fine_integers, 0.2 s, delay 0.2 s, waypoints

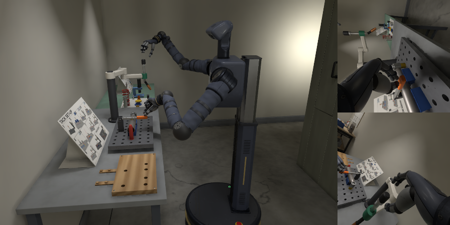R 567 -456 1283, 31 38 -87, 54 69 49, 62, tips 15 8 124, 24 85 125, 6 85 125, -10 40 66, -21 39 60. L 517 6 958, 74 8 -67, -13 99 -3, 3, tips 15 -36 124, 22 -51 123, 6 -57 125, -10 -40 66, -21 -39 59. Base. Camera 248 1463 1495, 8 -94 -34, -100 -7 -3
56657,-45642,128280,9427,27275,7073,6151,1514,844,12448,2365,8500,12532,597,8490,12531,-993,4022,6612,-2148,3883,5967,51699,607,95832,-1736,23012,293,269,1510,-3632,12432,2242,-5115,12340,583,-5685,12523,-993,-3995,6601,-2134,-3872,5931,0,0,0

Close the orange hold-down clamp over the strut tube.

56622,-45656,128104,9598,27309,7055,6218,1526,783,12446,2363,8518,12532,598,8507,12534,-1007,3991,6626,-2071,3877,5986,51616,1070,92517,-1658,23556,727,1840,1528,-3667,12447,3593,-8256,12863,582,-5703,12532,-1006,-4001,6575,-2087,-3873,5964,7,0,7
